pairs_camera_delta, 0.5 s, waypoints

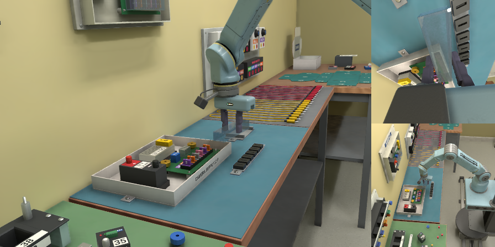R 114 8 948, 6 96 27, 79 12 -60, 31. Base. Camera 342, -6 -96 -27

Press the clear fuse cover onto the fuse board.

position x=-82 y=+23 z=-68 rotation rx=-0.7 ry=-7.4 rz=-1.8 grip=-3
